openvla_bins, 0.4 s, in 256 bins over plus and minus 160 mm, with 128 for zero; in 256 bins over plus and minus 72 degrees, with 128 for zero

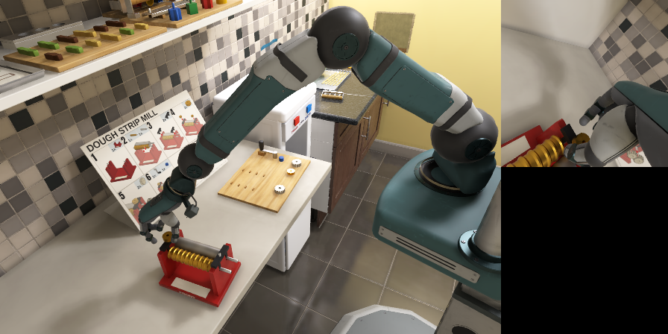R -210 173 805, 8 82 57, -100 6 5, 20, tips 15 22 125, 15 71 125, 6 43 74. Base. Camera 1585, -8 -80 -59

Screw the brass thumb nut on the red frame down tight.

128 129 126 157 86 108 52 127 129 128 128 128 128 128 128 128 128 128 128
